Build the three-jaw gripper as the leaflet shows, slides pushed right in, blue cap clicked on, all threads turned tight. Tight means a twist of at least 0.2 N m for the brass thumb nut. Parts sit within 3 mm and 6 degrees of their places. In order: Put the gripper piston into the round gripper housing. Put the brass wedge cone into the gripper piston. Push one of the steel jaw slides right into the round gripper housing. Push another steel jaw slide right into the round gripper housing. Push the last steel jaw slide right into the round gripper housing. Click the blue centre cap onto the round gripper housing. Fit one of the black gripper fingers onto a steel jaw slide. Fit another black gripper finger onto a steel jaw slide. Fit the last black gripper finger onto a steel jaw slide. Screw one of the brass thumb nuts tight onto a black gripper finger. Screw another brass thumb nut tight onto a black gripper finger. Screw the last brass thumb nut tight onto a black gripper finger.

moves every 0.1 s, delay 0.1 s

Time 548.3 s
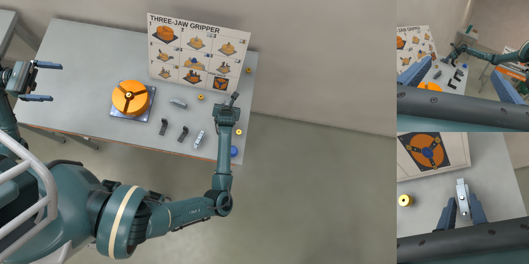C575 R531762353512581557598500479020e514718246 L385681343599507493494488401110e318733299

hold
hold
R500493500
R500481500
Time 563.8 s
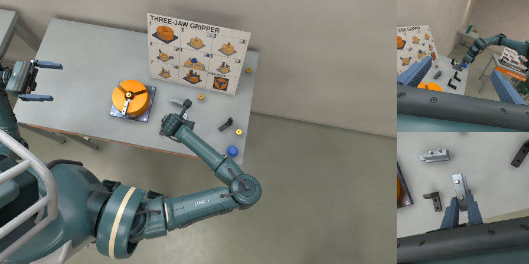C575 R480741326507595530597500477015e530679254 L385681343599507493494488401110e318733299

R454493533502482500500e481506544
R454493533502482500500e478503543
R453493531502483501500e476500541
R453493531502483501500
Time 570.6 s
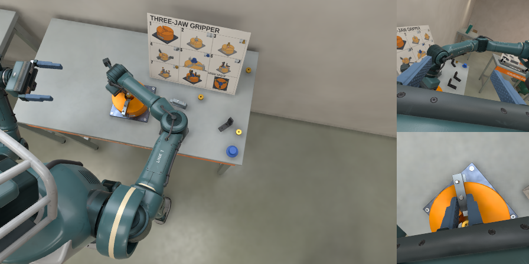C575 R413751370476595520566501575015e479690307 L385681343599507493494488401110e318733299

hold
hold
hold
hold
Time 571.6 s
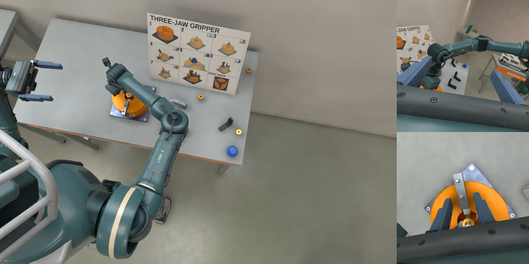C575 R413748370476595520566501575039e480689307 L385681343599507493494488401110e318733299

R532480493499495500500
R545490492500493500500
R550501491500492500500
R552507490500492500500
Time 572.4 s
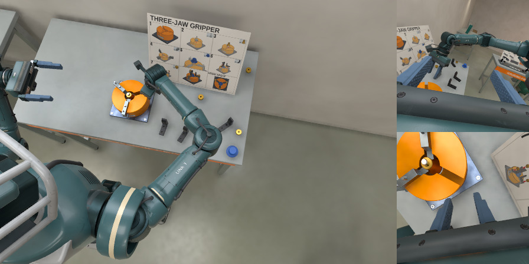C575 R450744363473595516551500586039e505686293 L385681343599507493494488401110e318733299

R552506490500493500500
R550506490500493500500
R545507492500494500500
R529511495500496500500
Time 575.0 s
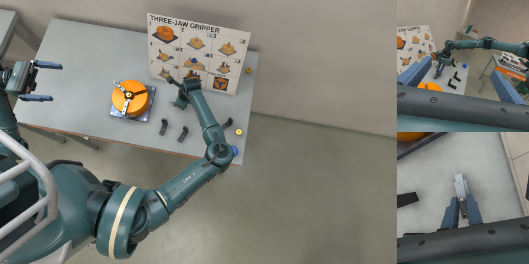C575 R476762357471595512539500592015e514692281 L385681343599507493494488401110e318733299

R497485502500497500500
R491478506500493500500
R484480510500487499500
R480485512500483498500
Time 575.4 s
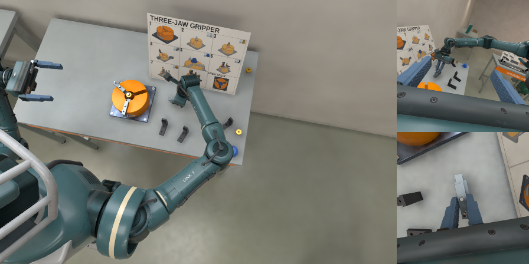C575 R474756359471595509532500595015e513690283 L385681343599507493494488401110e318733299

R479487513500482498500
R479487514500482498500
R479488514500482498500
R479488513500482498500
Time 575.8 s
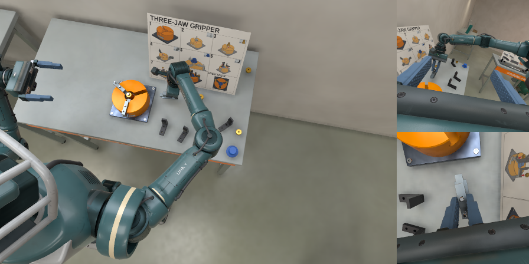C575 R465751365473596501506500600015e505688292 L385681343599507493494488401110e318733299

R479489513501482498500
R479488513501482498500
R480489512501482498500
R485494510501486499500
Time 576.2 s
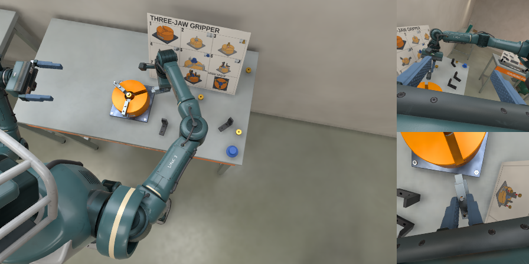C575 R457747370476597495479500598015e494685301 L385681343599507493494488401110e318733299

R491505506500492499500
R497509502
R499506501
hold
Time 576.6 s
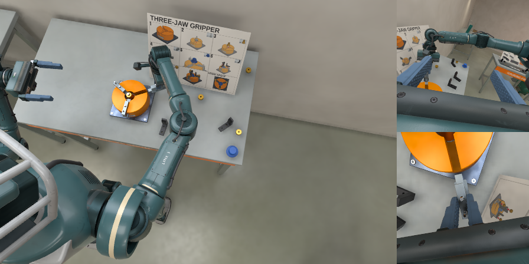C575 R453749373478597493469500595015e487685305 L385681343599507493494488401110e318733299

hold
hold
R498499499500499500500
R496500498
R495500498
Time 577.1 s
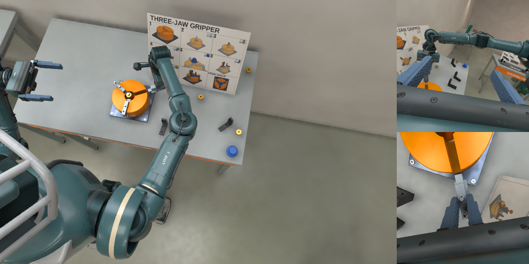C575 R453749372478597493469500595015e486685305 L385681343599507493494488401110e318733299

R495500498
R495499498
R496499498
hold
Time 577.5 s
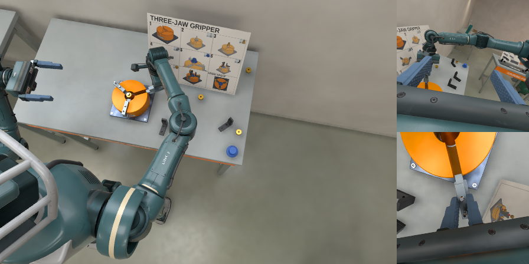C575 R451749372478597493468500595015e486686305 L385681343599507493494488401110e318733299

hold
hold
R498498499499500499500
R496498499
R495499499
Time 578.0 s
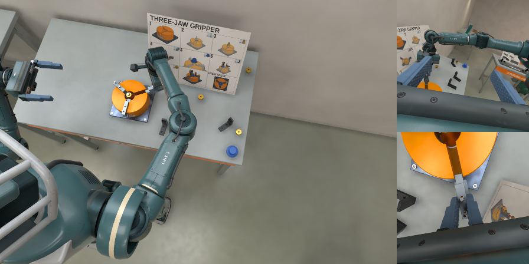C575 R450749371479597492468501595015e486686305 L385681343599507493494488401110e318733299

R498500499
R499501499
R499502499
hold
R498502499
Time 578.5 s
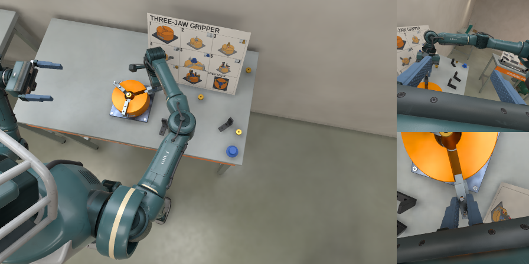C575 R449750371479597492469501595015e486686305 L385681343599507493494488401110e318733299

R498502499
R497502499
R497502499499500503500
R498503499498500506500
R500502499498500505500
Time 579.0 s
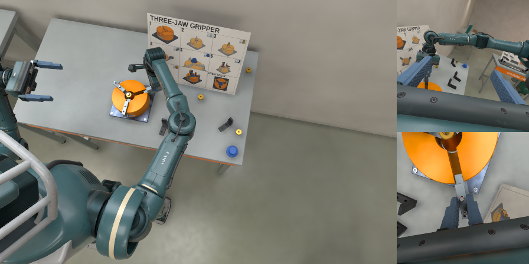C575 R448750371477597491469501595015e485686305 L385681343599507493494488401110e318733299

R499501499499500503500
R497501499
R497500499
R497500499
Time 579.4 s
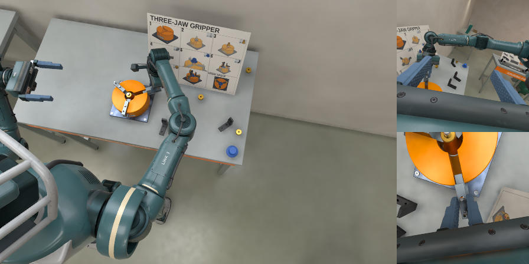C575 R447750371471595490469501595015e485688305 L385681343599507493494488401110e318733299

hold
hold
hold
R493500498
R486500495
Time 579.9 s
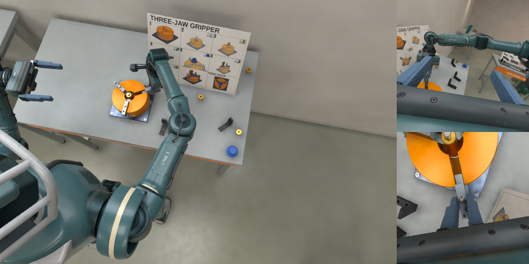C575 R447750370471595490469501595015e485688305 L385681343599507493494488401110e318733299

R482500494
R483500494
R484501495
R487501495499499500500
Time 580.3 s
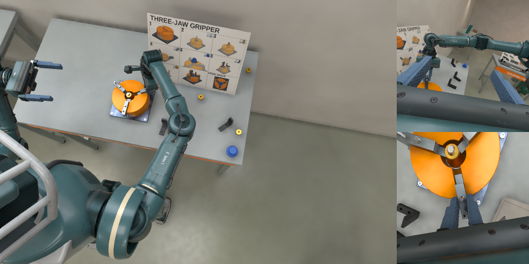C575 R440750368471595490469501595015e485688305 L385681343599507493494488401110e318733299

R491501496
R493501497
R497501498500500500500
R499501499
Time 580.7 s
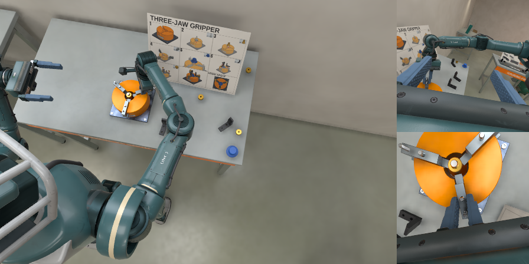C575 R436750367471595489468501595015e484688305 L385681343599507493494488401110e318733299

hold
hold
R499501500499500500524
hold
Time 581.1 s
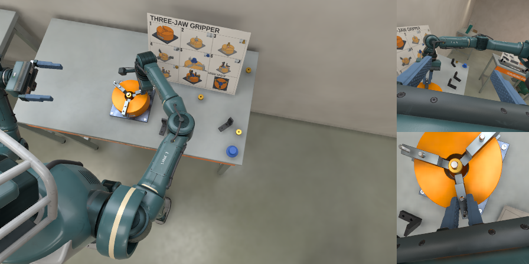C575 R436750367471595490468501595015e484688305 L385681343599507493494488401110e318733299

hold
R501499500
hold
hold
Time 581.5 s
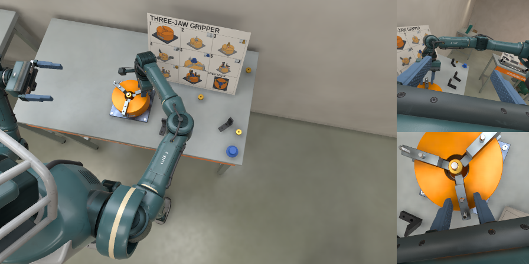C575 R436751367471595489468501595039e484689305 L385681343599507493494488401110e318733299

hold
hold
R501488500500500500516
R502476499500501500500
R510468493500505502500
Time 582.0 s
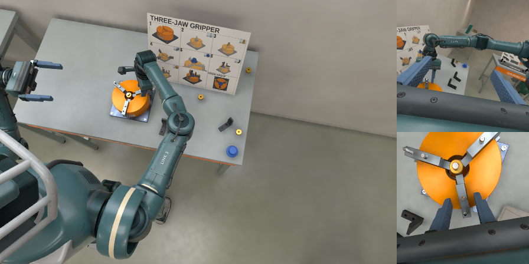C575 R436747367471595489468501595045e484688305 L385681343599507493494488401110e318733299

R520469486500510503500
R531482480500514504500
R535497475499516506500
R537507473498518506500
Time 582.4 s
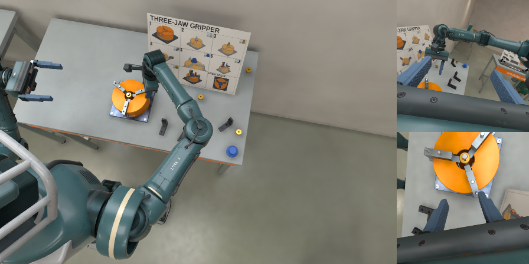C575 R445738360466594495484500599055e498684299 L385681343599507493494488401110e318733299

R538508474499518506500
R538508474500518506500
R538508474500518506500
R538508475500518506500e530498453
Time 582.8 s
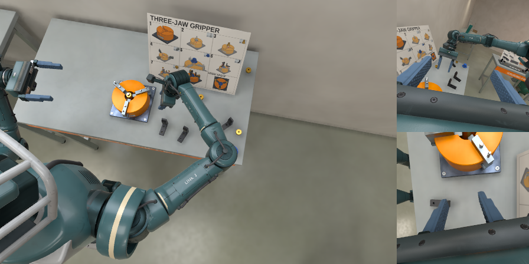C575 R461741349457590505510500599055e516687281 L385681343599507493494488401110e318733299

R538508475501517506500
R539507475501517505500
R538507475502518505500
R539507475502518505500
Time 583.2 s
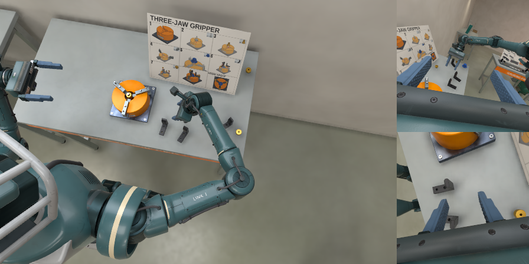C575 R477744338453586518535500594055e527686260 L385681343599507493494488401110e318733299

R539507475502517505500
R539508475503517505500
R540508475504518505500
R540507475504518505500
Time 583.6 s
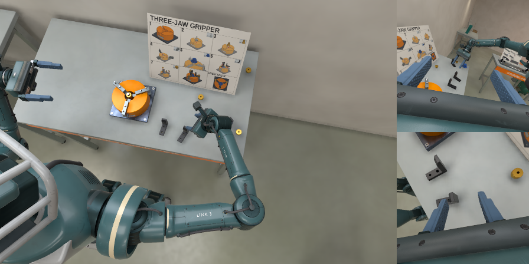C575 R494747327453581534558500581055e531682240 L385681343599507493494488401110e318733299

R540507475504518504500
R540507475504518504500
R541507475504518503500
R541507475504517503500
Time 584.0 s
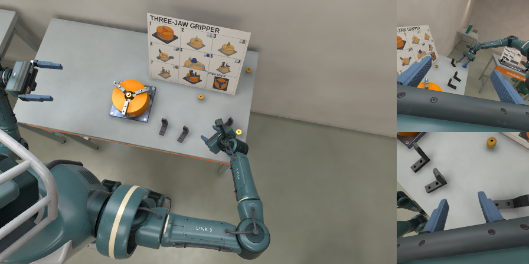C575 R510750317459576551578500563055e531674224 L385681343599507493494488401110e318733299

R541508475505517503500
R539507476505517503500
R537507477504516502500
R529504483503513502500
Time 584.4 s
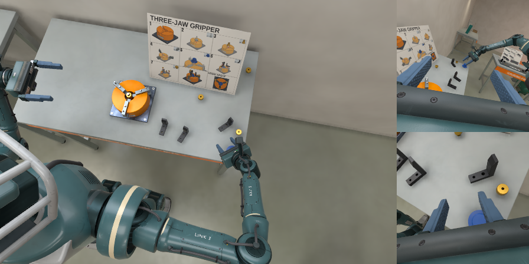C575 R527753306470571564591500542055e530667215 L385681343599507493494488401110e318733299

R520503488503509501500
R510502494
R504501498
hold
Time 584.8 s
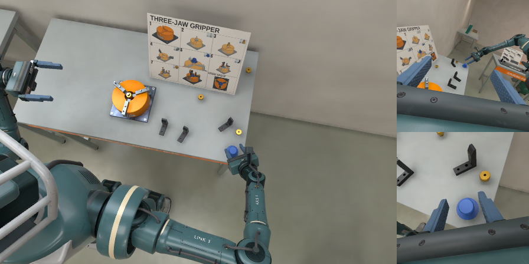C575 R535754302477568569595500532055e529665212 L385681343599507493494488401110e318733299

hold
hold
hold
R499508501
R499516501
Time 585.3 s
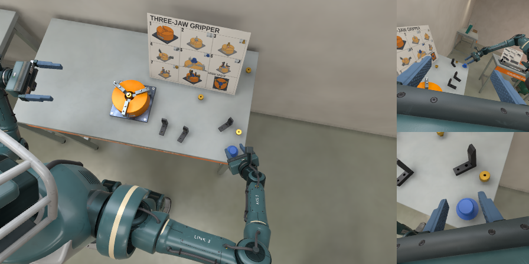C575 R534755302477568569595500532055e529665212 L385681343599507493494488401110e318733299

R500520501
R501519500
R500516500
R500513500
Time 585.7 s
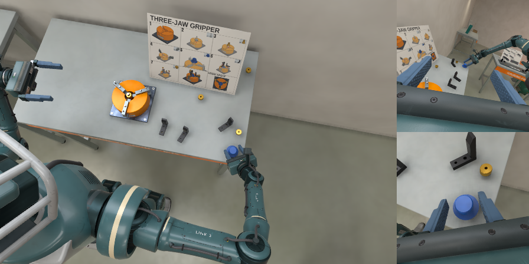C575 R534763302477568569595500532055e530669216 L385681343599507493494488401110e318733299

R500508500
hold
hold
R499500500500501500460
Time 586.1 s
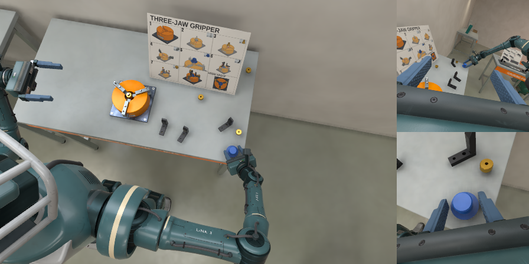C575 R534765302477568569595500532055e530671218 L385681343599507493494488401110e318733299

R500500500500501500460
R500500500500500500460
R500500500500500500460
R500500500500500500462
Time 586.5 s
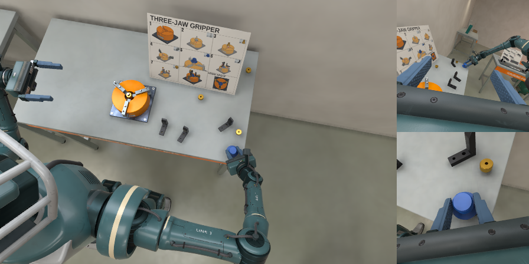C575 R534765302477568570595500531034e530671218 L385681343599507493494488401110e318733299

hold
R500498500
R500487500
R498474501
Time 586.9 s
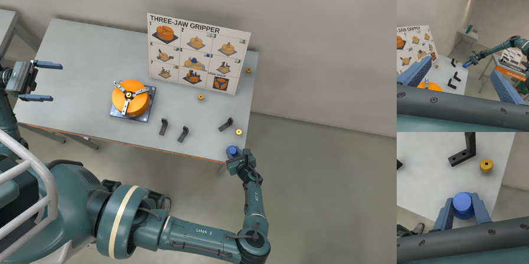C575 R534765302477568569595500531032e530671217 L385681343599507493494488401110e318733299

R489463506500498500500
R478460512500497500500
R465471519500495500500
R455484525500494501500
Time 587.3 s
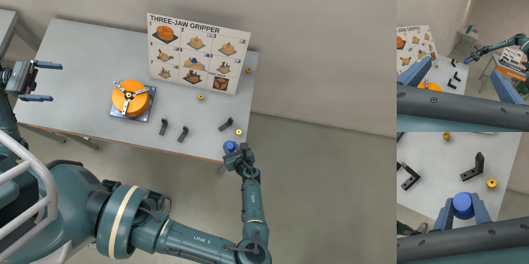C575 R528750305476568569594499534032e529664212 L385681343599507493494488401110e318733299

R449492528500493501500
R448493528500493501500
R448494527500494500500
R449494527500494500500
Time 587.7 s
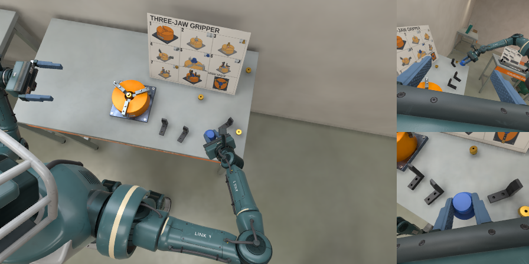C575 R507746317468568566590501543032e530666217 L385681343599507493494488401110e318733299

R449494528500494500500e503530523
R450494528500494500500e501530529
R448494528500493500500e500529533
R449495527500493500500
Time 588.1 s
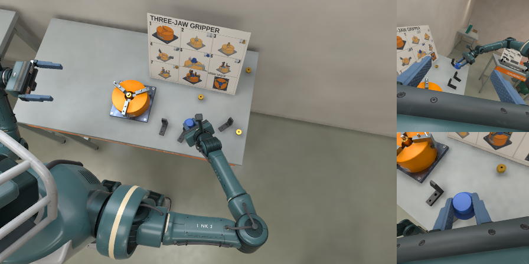C575 R485743329462568562586500552032e531678227 L385681343599507493494488401110e318733299

R449494527500493500500
R449494526500494500500
R449494527500494500500
R449495527500494501500
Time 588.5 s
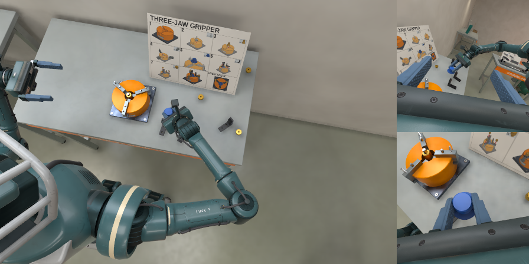C575 R464741340456569558580500560032e529691243 L385681343599507493494488401110e318733299

R449494527501493500500
R449494526501493500500
R448494526500493500500e473513547
R448494527500493500500e470508547
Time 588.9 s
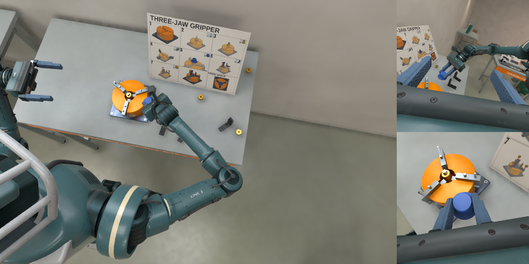C575 R442738352450568554574500568032e520701262 L385681343599507493494488401110e318733299

R451493526500494500500
R456496523500495500500
R469503516501496500500
R484511508
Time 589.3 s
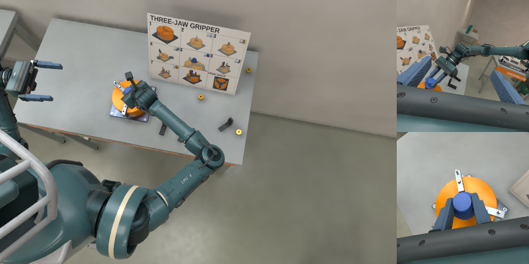C575 R423737362446568549568500574032e507704281 L385681343599507493494488401110e318733299

R495509502500499501500
R500504500
R500500500500500500500
hold
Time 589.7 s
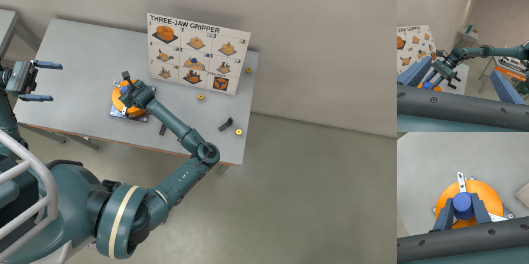C575 R420740364445568548566501575032e504706284 L385681343599507493494488401110e318733299

hold
R500504499
R500508499501500500500
R500511499
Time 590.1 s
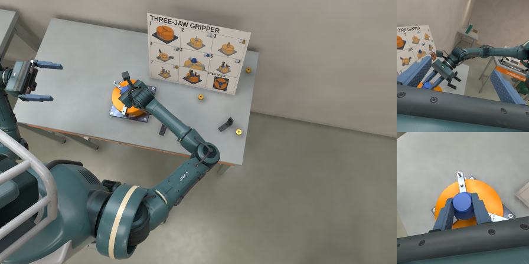C575 R420741364445568549567500575032e504706284 L385681343599507493494488401110e318733299

R501511500
R500511500
R500511500
R500510500
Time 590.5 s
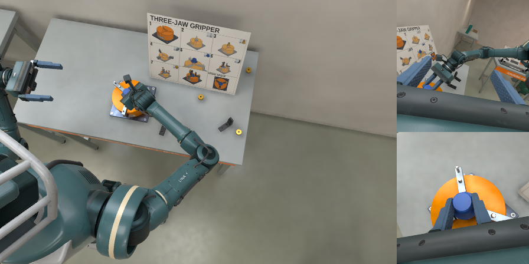C575 R420745363445568549567500575032e503708282 L385681343599507493494488401110e318733299

R500509500
hold
hold
R500500500
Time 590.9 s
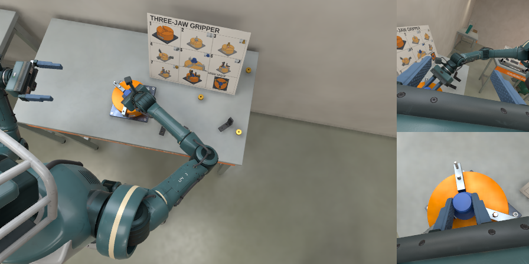C575 R420748364445568549567500575032e502710282 L385681343599507493494488401110e318733299

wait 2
R500502500
R499504500
R499506501
R498508501
R498509501
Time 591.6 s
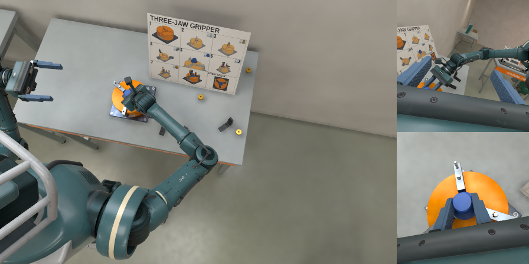C575 R420748364445567550567499575032e502710282 L385680343599507493494488401110e318733299

R498510501
hold
R498508502
R499505501
R500501500
